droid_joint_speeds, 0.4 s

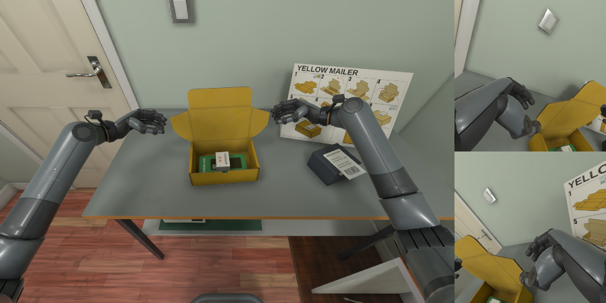R joints 27 41 -6 91 95 -58 27, 657 -178 169, -10 92 -39, 99 11 1, 34, tips 17 22 124, 26 72 125, 6 72 125, -15 72 121. L joints 10 45 0 108 86 -49 40, 613 225 164, 9 -91 -40, -100 -10 -1, 34, tips 17 -21 124, 26 -72 124, 6 -72 124, -15 -72 121. Torso joints 619. Base. Head 0 47. Camera 130 0 553, 68 0 -73, 0 -100 0

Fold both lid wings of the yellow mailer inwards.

[-0.01, -0.02, -0.04, 0.06, -0.06, 0.05, 0.06, 0.70, 0.000, 0.013, 0.000, 0.000, -0.009, -0.001, 0.000, -0.013, 0.000, 0.001, -0.010, 0.000, 0.02, -0.02, -0.05, 0.02, -0.06, 0.03, 0.05, 0.69, 0.000, -0.012, 0.000, 0.000, 0.009, 0.003, 0.000, 0.010, 0.003, 0.001, 0.014, 0.000, 0.000, 0.000, 0.000, 0.000, 0.00, 0.00]
